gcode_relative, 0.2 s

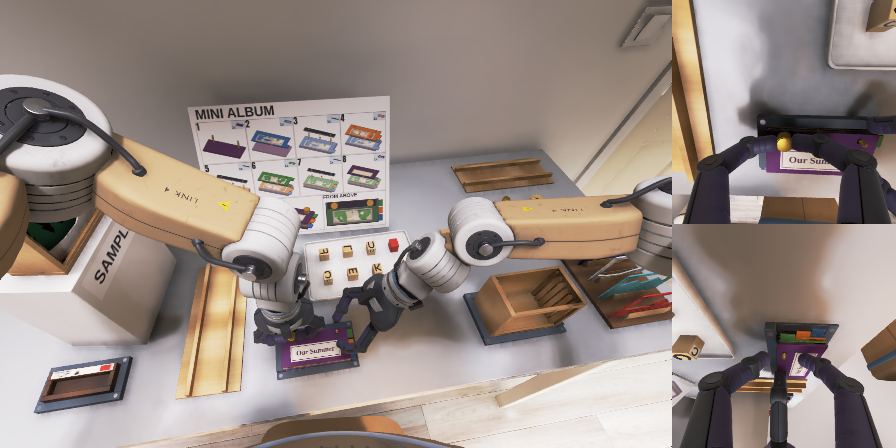R 304 -25 37, -7 58 -81, -99 -10 1, 32, tips 0 -24 146, 0 24 147. L 296 67 20, 0 1 -100, 16 -99 -1, 12, tips 0 15 130, 0 -14 131. Base. Camera 93 -5 602, 63 -3 -77, -5 -100 0

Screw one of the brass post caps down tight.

T1 G91 G1 X0.0 Y0.0 Z0.0 A0.0 B0.0 C0.0 S34.9
T2 G91 G1 X0.0 Y0.0 Z0.0 A0.1 B0.1 C-2.8 S0.0
